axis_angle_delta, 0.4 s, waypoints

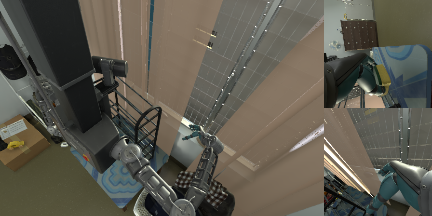R 404 -367 893, -21 71 -68, 98 17 -13, 96, tips 15 -12 123, 21 106 124, 4 106 125, -13 107 122. L 27 309 476, 70 -42 -58, 52 85 2, 48, tips 15 -15 124, 21 -78 125, 4 -78 125, -12 -70 122. Base. Camera -208 -506 1794, 56 32 -77, 60 -79 11

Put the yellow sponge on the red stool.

right position: 0.0 -0.2 0.1; thumb: 0.0 0.0 0.0; index: 0.0 0.0 0.0; middle: 0.0 0.0 0.0; ring: 0.0 0.0 0.0
left position: 0.0 -0.2 0.0; rotation: -0.98 0.16 0.12 0.1; gripper: 3.3; thumb: 0.0 -0.5 0.0; index: 0.0 0.3 0.0; middle: 0.0 0.2 0.0; ring: 0.0 -0.1 0.0
base: 0.1 6.3 0.0
